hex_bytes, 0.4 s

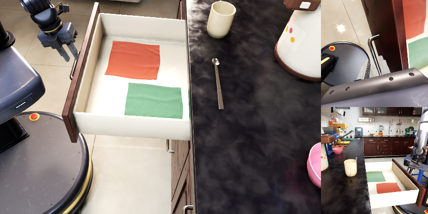R -257 698 721, 30 95 -1, 95 -30 -3, 28. Camera 1448, 6 80 60, 100 -8 0

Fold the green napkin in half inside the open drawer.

8038A25F59547D992FBF4
